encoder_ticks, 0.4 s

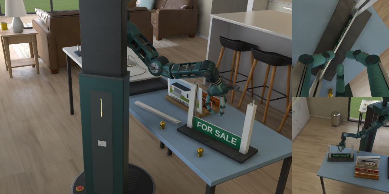R joints 111 46 61 37 -87 103, -70 -572 175, -10 -16 -98, -84 54 0, 30, tips 0 -24 152, 20 11 152, -20 12 153. Torso joints 658. Base. Camera -1541 -537 890, 89 20 -41, 24 -97 3
3306,2567,2745,2467,1058,3219,30,0,-24,152,20,11,152,-20,12,153,658,0,0,2048

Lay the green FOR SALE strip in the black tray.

3306,2564,2724,2468,1077,3204,30,0,-24,152,20,12,152,-20,12,153,659,0,0,2048
